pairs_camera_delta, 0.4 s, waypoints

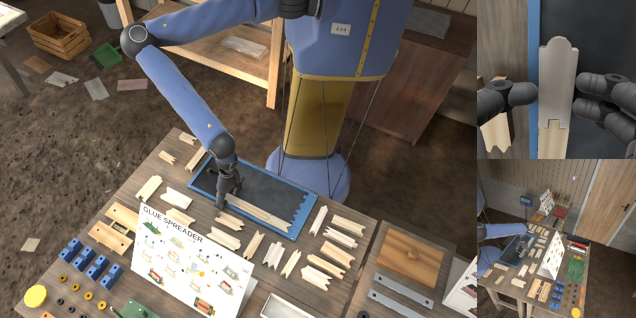R -39 156 1489, 1 59 81, 50 -70 51, 36, tips 0 -30 159, 15 29 161, -15 29 160. Base. Camera 1326, -1 -58 -81

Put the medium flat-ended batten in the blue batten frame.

position x=+0 y=-1 z=-2 grip=+4 thumb thumb_x=+0 thumb_y=-2 thumb_z=+0 index index_x=+0 index_y=+2 index_z=-1 middle middle_x=+0 middle_y=+2 middle_z=+0 | base forward=+0 left=+0 turn_left=+0.0
